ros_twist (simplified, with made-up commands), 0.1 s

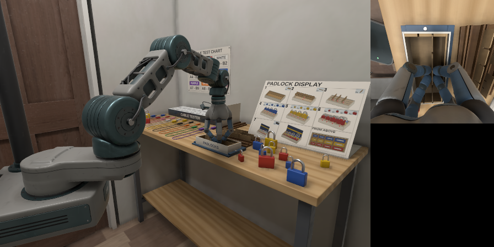R 637 199 854, 2 0 -100, 90 -43 2, 12, tips 0 -16 157, 15 0 156, 0 15 156, -16 0 157. Base. Camera 215 -580 1146, 32 92 -24, 94 -33 -4

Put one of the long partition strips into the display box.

twist: {linear: {x: -0.003, y: 0.000, z: 0.002}, angular: {x: 0.00, y: 0.00, z: 0.00}}
gripper: {position: 0.015}
thumb: {thumb_x: 0.000, thumb_y: 0.000, thumb_z: 0.000}
index: {index_x: 0.011, index_y: 0.000, index_z: 0.005}
middle: {middle_x: 0.000, middle_y: 0.012, middle_z: 0.005}
ring: {ring_x: 0.000, ring_y: 0.000, ring_z: 0.000}
cmd_vel: {linear: {x: 0.000, y: 0.000}, angular: {z: 0.00}}
